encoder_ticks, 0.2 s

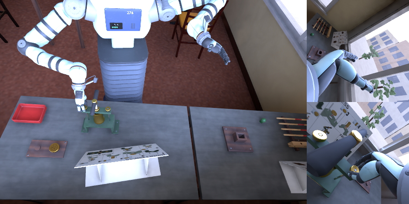R joints 30 60 -48 123 52 -93 101, 419 -246 233, 0 -1 -100, 99 -16 0, 15, tips 23 25 103, 20 55 106, 3 49 104. L joints -13 117 16 138 37 -77 -117, 456 360 617, 94 -28 17, -33 -88 35, 81, tips 13 10 103, 18 -89 104, 3 -89 105. Torso joints 376. Base. Camera 954 -74 1094, -52 21 -83, 18 98 13
2387,2730,1502,3453,2642,988,3198,15,23,25,103,20,55,106,3,49,104,1902,3381,2233,3618,2472,1167,719,81,13,10,103,18,-89,104,3,-89,105,376,0,0,2048

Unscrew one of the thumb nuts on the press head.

2394,2780,1485,3442,2638,1159,3016,0,12,50,93,18,38,99,4,41,100,1897,3383,2231,3617,2466,1169,725,81,13,10,103,18,-89,104,3,-89,105,377,0,0,2048
